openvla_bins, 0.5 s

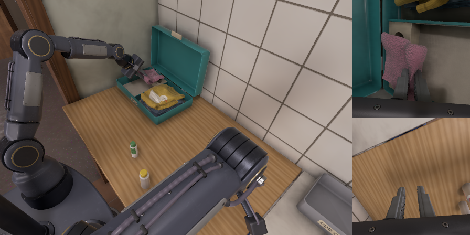R 113 178 477, 12 54 83, -90 41 -13, 20. L -172 -221 1061, 45 29 85, -63 77 6, 9. Base. Camera 670, 3 -71 -71

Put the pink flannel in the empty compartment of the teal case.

128 128 128 128 128 128 46 124 131 127 127 126 128 14 128 128 128
